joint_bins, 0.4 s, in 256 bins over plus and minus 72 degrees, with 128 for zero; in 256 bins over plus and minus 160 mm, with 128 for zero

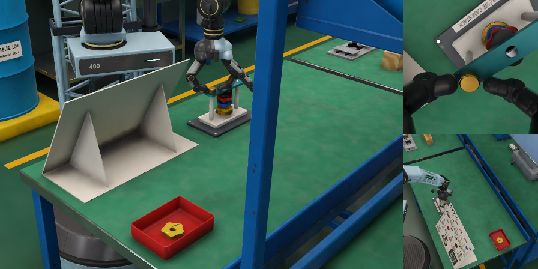R joints 5 20 41 126 -20 39 -29, 487 255 976, 0 2 -100, 20 98 2, 30, tips 0 -28 158, 30 124 157, 0 25 160, -30 124 157. Torso joints 484. Base. Camera 1905 -309 1640, -83 31 -47, 34 94 2

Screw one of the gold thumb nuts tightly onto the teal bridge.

128 128 128 128 128 128 128 43 128 130 128 128 128 128 128 126 128 128 128 128 128 128 128 128
